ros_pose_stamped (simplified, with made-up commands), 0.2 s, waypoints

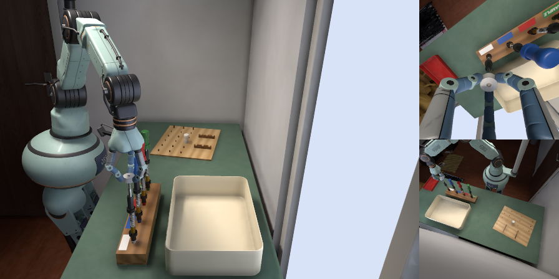R 325 -479 294, 0 0 -100, 86 50 -1, 27, tips 0 -21 146, 18 10 146, -19 11 146. Base. Camera 525 -1290 776, 3 91 -41, 100 -2 3
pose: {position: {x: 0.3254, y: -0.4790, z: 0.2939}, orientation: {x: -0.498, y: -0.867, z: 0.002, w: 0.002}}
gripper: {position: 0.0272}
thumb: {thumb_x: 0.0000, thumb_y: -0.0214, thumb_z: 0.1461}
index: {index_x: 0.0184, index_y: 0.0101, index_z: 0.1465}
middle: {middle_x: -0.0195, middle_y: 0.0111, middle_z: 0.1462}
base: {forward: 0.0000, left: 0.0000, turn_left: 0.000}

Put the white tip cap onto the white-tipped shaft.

pose: {position: {x: 0.3259, y: -0.4793, z: 0.2825}, orientation: {x: -0.498, y: -0.867, z: 0.002, w: 0.002}}
gripper: {position: 0.0119}
thumb: {thumb_x: 0.0000, thumb_y: -0.0153, thumb_z: 0.1433}
index: {index_x: 0.0119, index_y: 0.0062, index_z: 0.1435}
middle: {middle_x: -0.0134, middle_y: 0.0067, middle_z: 0.1433}
